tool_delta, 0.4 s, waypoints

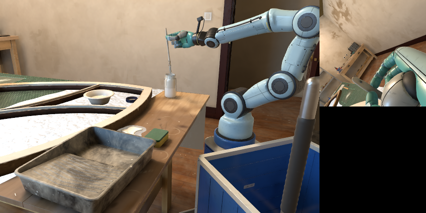R 28 135 1436, -99 12 -1, -1 0 100, 2, tips 20 40 127, 22 67 129, 8 53 75, -12 51 67, -26 50 60. Camera 1251, 0 34 94, 100 0 0

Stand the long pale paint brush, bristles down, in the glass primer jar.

R502554498490502501498t502511495i502490494m500500500r500500500l501499500
